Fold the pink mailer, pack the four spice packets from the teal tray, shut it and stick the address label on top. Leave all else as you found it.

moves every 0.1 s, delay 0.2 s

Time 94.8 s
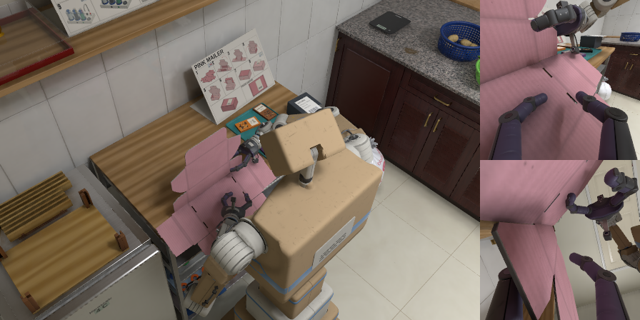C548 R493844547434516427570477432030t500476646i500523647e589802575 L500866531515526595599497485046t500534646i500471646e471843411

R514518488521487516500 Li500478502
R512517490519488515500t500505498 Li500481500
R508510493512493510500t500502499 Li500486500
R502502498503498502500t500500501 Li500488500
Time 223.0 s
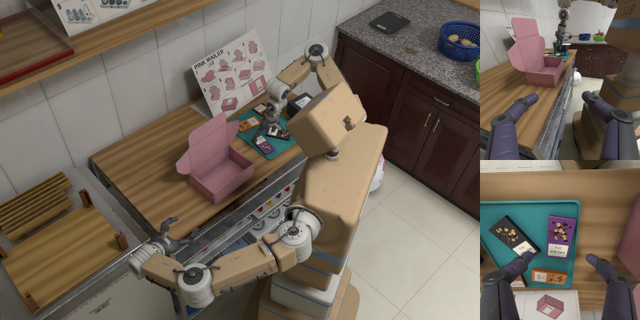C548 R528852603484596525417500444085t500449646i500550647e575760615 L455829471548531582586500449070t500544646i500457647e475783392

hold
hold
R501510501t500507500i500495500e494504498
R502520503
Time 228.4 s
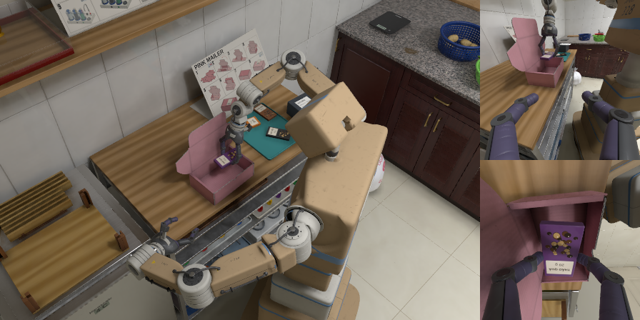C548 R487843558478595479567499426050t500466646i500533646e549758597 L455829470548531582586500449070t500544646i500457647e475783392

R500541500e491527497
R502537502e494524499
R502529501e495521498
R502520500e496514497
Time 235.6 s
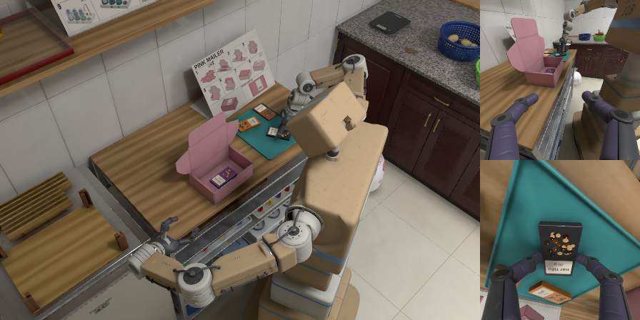C548 R546861621470595508472500404051t500465646i500532646e617775619 L455829471548531582586500449070t500544646i500457647e475783392

R480466472500487500500
R472471462500482499500
R467476455500479499500
R466479453500478500500e453478501
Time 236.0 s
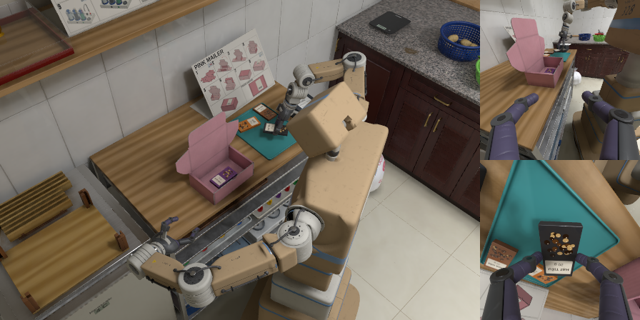C548 R539850611469595504488500401050t500465646i500532646e611771621 L455829471548531582586500449070t500544646i500457647e475783392

R466480453500477500500e452478498
R465483455499478500500e451480494
R462487456499479500500e448484490
R460491459499481500500e447489486
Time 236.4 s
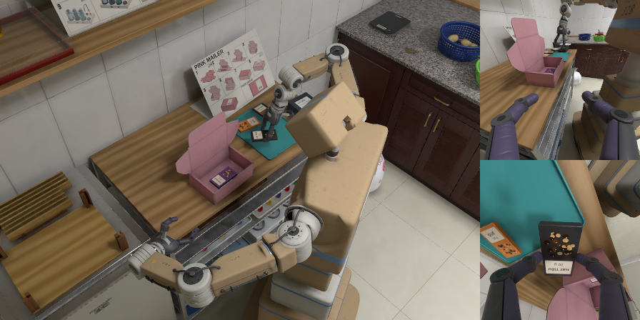C548 R522842589470595493524500403050t500465646i500532646e591762620 L455829471548531582586500449070t500544646i500457647e475783392

R458494460500481501500e447492482
R456496461500481501500e448494478
R456497462500481501500e449496473
R457497462499482501500e453497470
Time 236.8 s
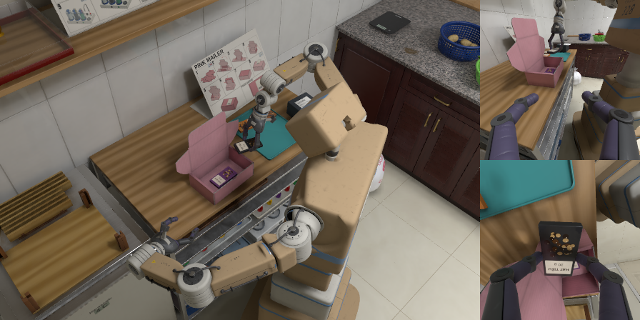C548 R506840575473595486547500412050t500465646i500532646e569758612 L455829471548531582586500449070t500544646i500457647e475783392

R459500463499483501500
R468511471500486501500
R475523478500489501500
R487533489500494501500
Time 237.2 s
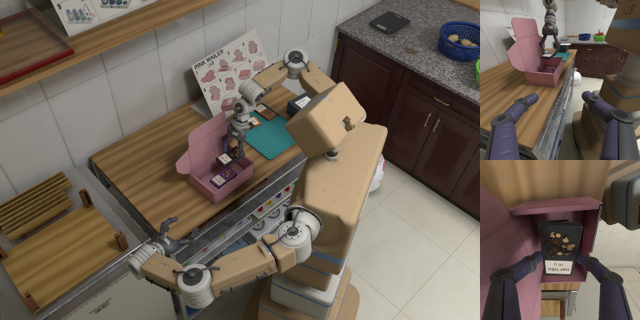C548 R489841559478595479567499426050t500465646i500532646e551758600 L455829470548531582586500449070t500544646i500457647e475783392

R495537496
R501535501
R502528502
R502519501
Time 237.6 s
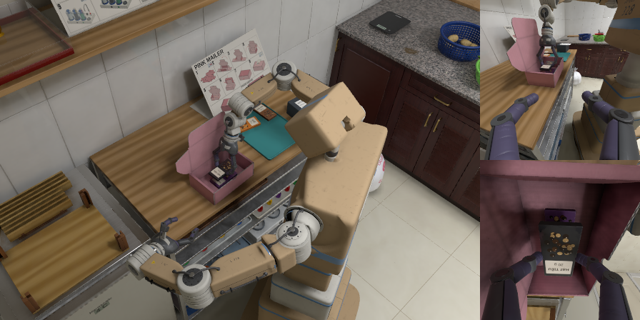C548 R485856556479595478571500430050t500465646i500532646e545767596 L455829470548531582586500449070t500544646i500457647e475783392

R502512501
R502505501
hold
hold
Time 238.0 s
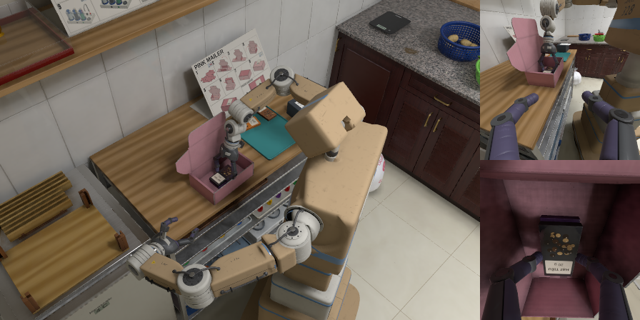C548 R485862556478595478571500429050t500465646i500532646e544771595 L455829470548531582586500449070t500544646i500457647e475783392

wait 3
R502498501
hold
R502499501
R502499501
hold
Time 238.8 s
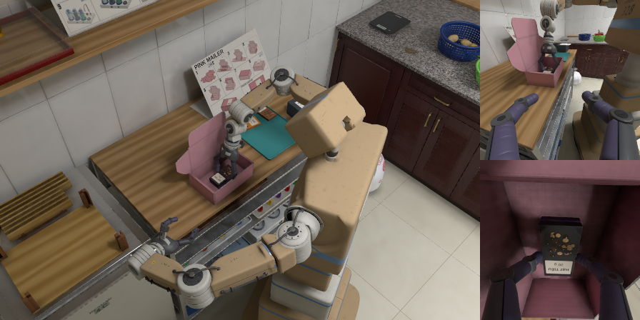C548 R485862556478595478571500429051t500465646i500532646e545771596 L455829470548531582586500449070t500544646i500457647e475783392

hold
Rt500505500i500493499
Rt500499500i500499500
Rt500498500i500502500
Rt500496500i500504500
Rt500490500i500512500
Rt500485500i500518500
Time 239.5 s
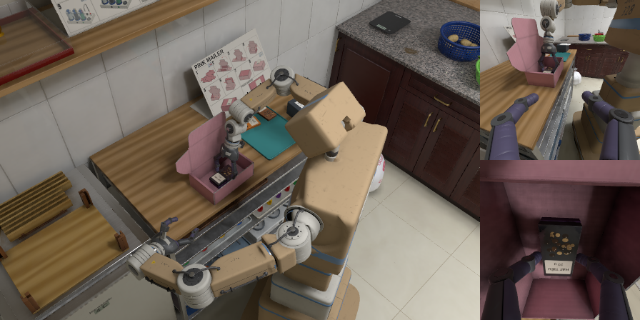C548 R485862556478595478571500429056t500462646i500534647e545771596 L455829470548531582586500449070t500544646i500457647e475783392

Rt500489500i500514500
Rt500495500
hold
hold
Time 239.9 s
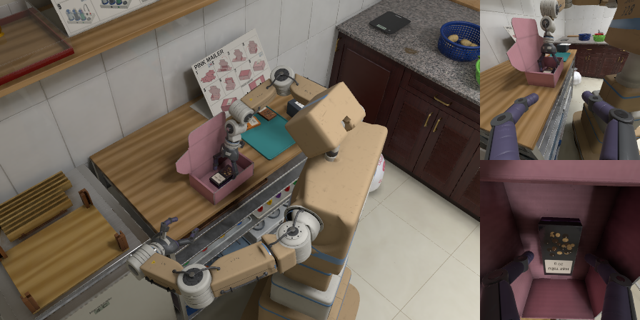C548 R485862556478595478571500429085t500448646i500550647e545771596 L455829470548531582586500449070t500544646i500457647e475783392

R502487500
R502466500
R506451504
R514449511500501500500e516466509
R526461522500503499500e526474518
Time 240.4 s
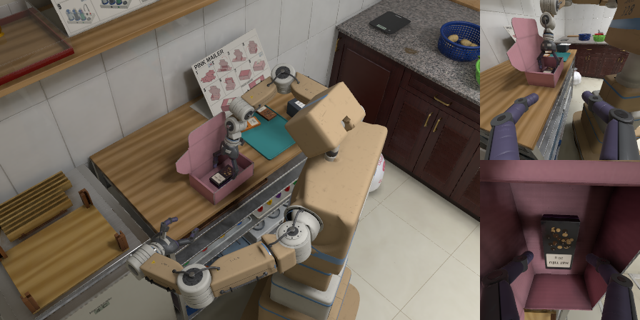C548 R485853557478595478571500429085t500449646i500551647e547764597 L455829470548530582586500449070t500544646i500457647e475783392

R538478533500504499500e537487528
R546491540499505500500e546498533
R548497541499505500500e549502530
R549499542500505499500
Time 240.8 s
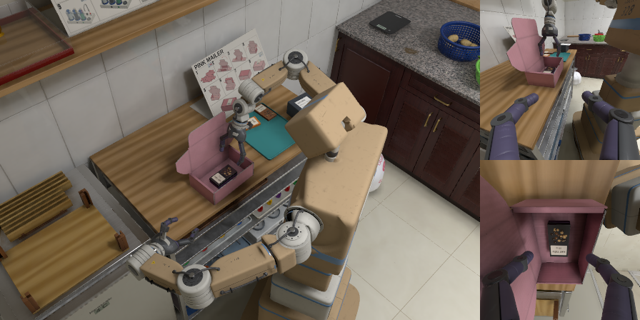C548 R497840567477595479567501426086t500448646i500551647e563757608 L455829470548530582586500449070t500544646i500457647e475783392

R549500543500505499500
R547502544500505499500
R543504545500505499500
R538506548500504499500
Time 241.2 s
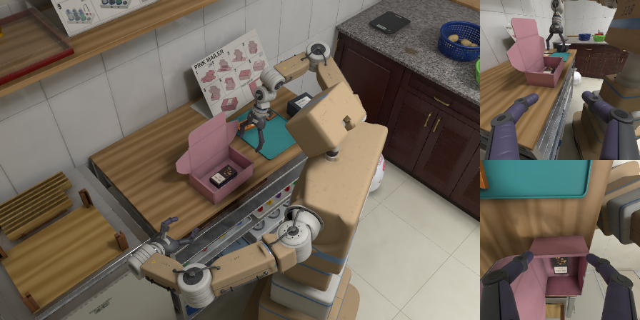C548 R517840585475595481561500421086t500448646i500551647e587760619 L455829470548530582586500449070t500544646i500457647e475783392

R534508552500504499500
R521510554501504499500
R500512553501504500500e496501500
R479513550501504500500
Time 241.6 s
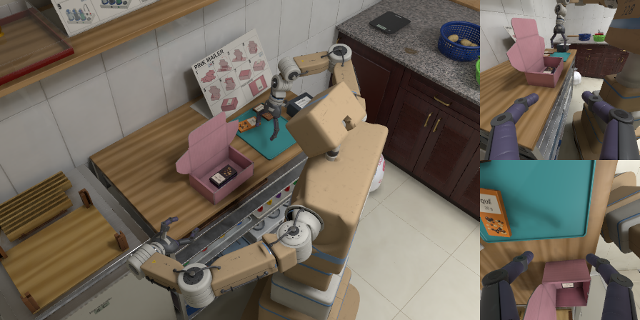C548 R532844608474595482556499417086t500448646i500551647e603766621 L456829471548531582586500449070t500544646i500457647e475783392

R465512547501504500500
R459512542501503500500
R457512541502503500500
R467508531
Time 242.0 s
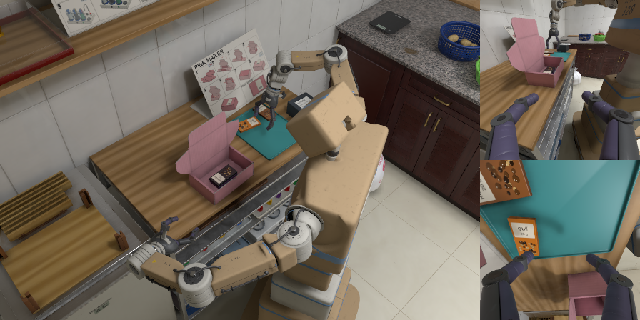C548 R523849626474595482552498415086t500448646i500551647e587766620 L455829471548531582586500449070t500544646i500457647e475783392

R482503515
hold
hold
hold
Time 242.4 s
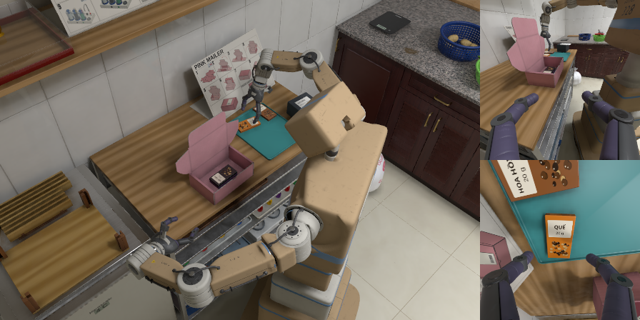C548 R512852637474595484550499414086t500448646i500551647e574768616 L455829471548531582586500449070t500544646i500457647e475783392

hold
hold
hold
hold
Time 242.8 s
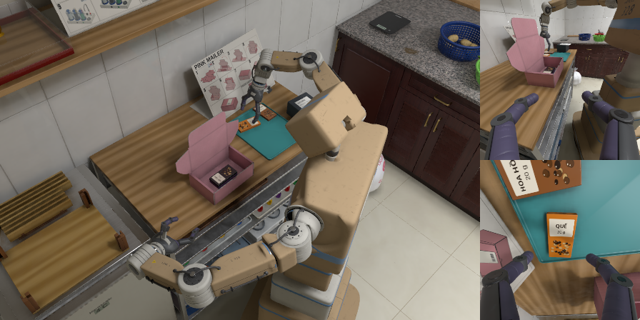C548 R511852637474595484550500414086t500448646i500551647e574768616 L455829471548531582586500449070t500544646i500457647e475783392

R501499497
hold
hold
hold
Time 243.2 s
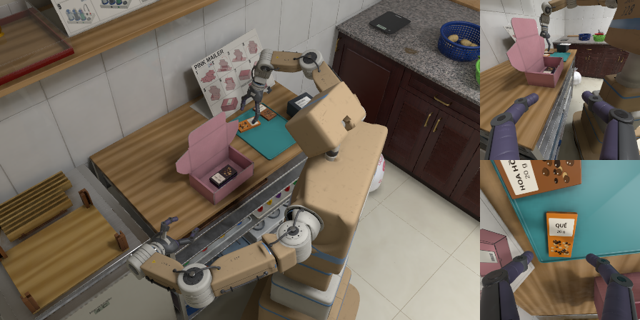C548 R511852637474595485550500414086t500448646i500551647e574768616 L455829471548531582586500449070t500544646i500457647e475783392

R501510498t500513500i500488500
R501521497
R502525498i500488500
R501521499t500504500i500488500
R501516499t500508500i500489500
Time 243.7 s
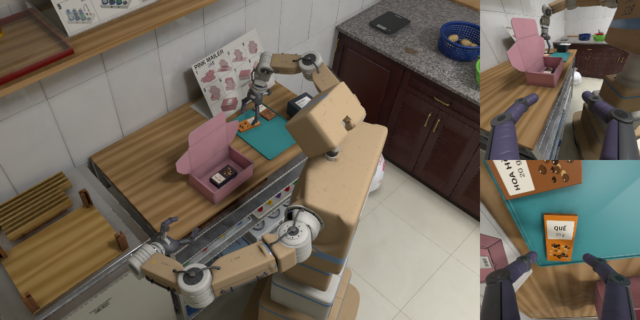C548 R511858636474595484550500414065t500460646i500541647e573772616 L455829471548531582586500449070t500544646i500457647e475783392

R502511498t500502500i500497500
R502505499t500507499i500492498
Ri500491498
Rt500509499i500489498
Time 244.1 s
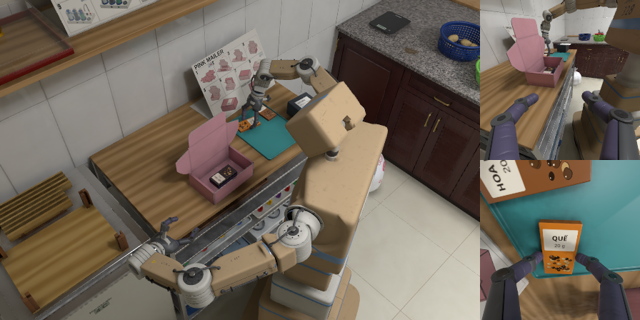C548 R511865636474595484550500414053t500463646i500533647e572775616 L455829471548531582586500449070t500544646i500457647e475783392

Rt500509499i500488498
Rt500510498i500486497
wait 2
R502483498
R506468494
R517462481500499500500
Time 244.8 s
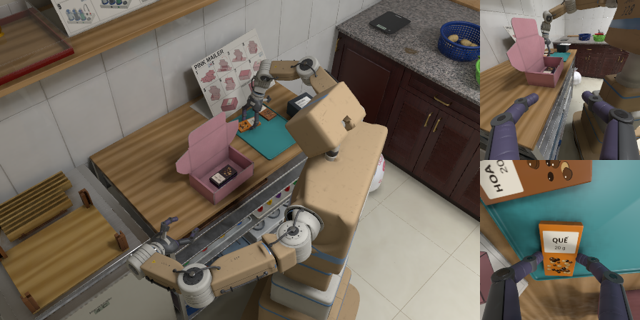C548 R511863636474595484550500414050t500466646i500532646e573774616 L455829471548531582586500449070t500544646i500457647e475783392

R529468467499498500500e542480510
R537475457499497500500e549487509
R539480451499497500500e546494505
R531483446499496500500
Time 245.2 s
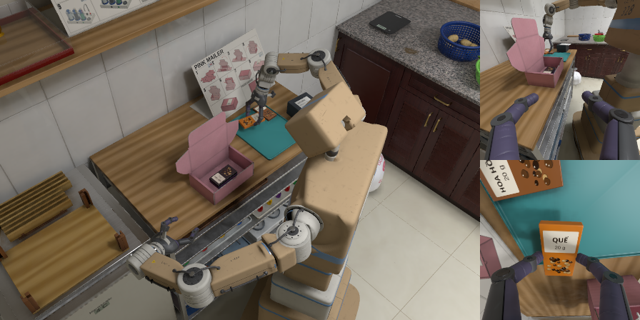C548 R521850625473595484552500415050t500466646i500532646e591766620 L455829471548531582586500449070t500544646i500457647e475783392

R518483441499495500500
R498483441499494499500
R480485442499494499500
R467488445499494499500
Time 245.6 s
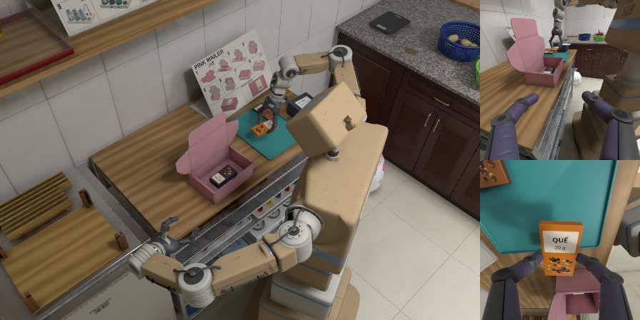C548 R529843602474595483557501418050t500466646i500532646e599765621 L456829471548531582586500449070t500544646i500457647e475783392

R462491448499494499500e443484487
R458494452499494500500e441487482
R454495456499495501500e442491477
R454496458499495501500e445494473
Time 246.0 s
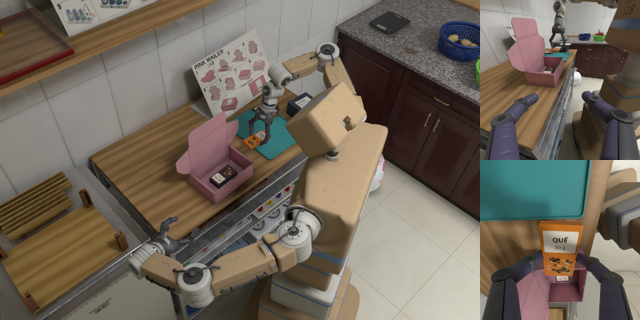C548 R513840580477595481564500423050t500466646i500532646e577759616 L455829471548531582586500449070t500544646i500457647e475783392

R455498460500495501500
R456501461500496501500
R461508465500497501500
R473521476500497501500
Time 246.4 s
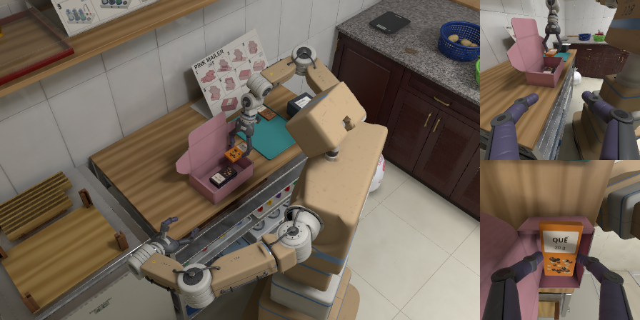C548 R496840565478595479569500427050t500466646i500532646e555757603 L455829470548531582586500449070t500544646i500457647e475783392

R486533488
R496537497
R500532501
R502523501
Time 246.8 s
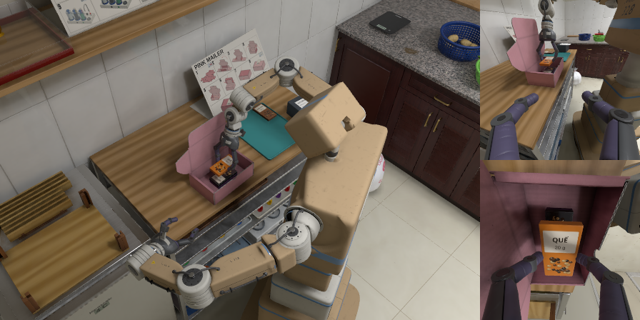C548 R485852556479595478571500430050t500466646i500532646e546765596 L455829470548531582586500449070t500544646i500457647e475783392

R502514501
R502505501
hold
R502499501
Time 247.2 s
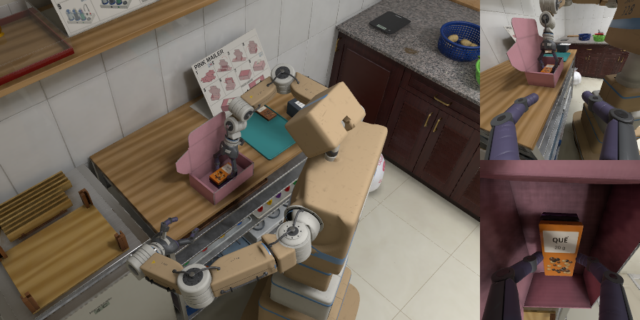C548 R485859556478595478571500430050t500466646i500532646e545770596 L455829470548531582586500449070t500544646i500457647e475783392

hold
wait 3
R502498502
hold
hold
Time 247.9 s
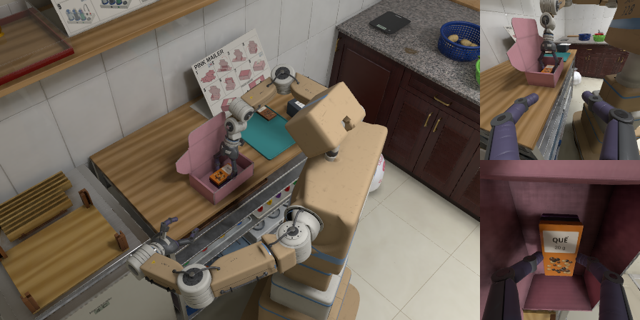C548 R485859556478595478571500429050t500466646i500532646e545770596 L455829470548531582586500449070t500544646i500457647e475783392

hold
Rt500507499i500489498
Rt500502500i500496500
Rt500499500i500501500
Rt500497500i500503500
Rt500495500i500505500
Rt500483500i500518500
Rt500486500i500516500
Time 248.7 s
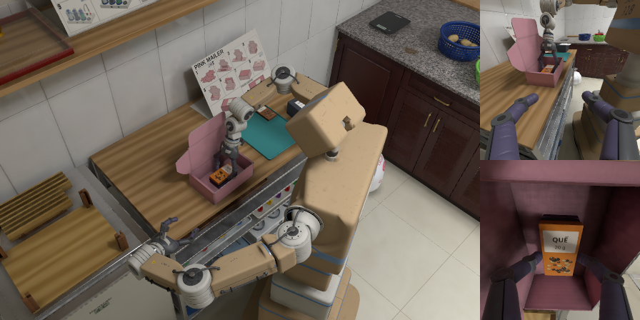C548 R485859556478595478571500429056t500463646i500535647e545770596 L455829470548531582586500449070t500544646i500457647e475783392

hold
Ri500504500
Ri500501500
R502495500
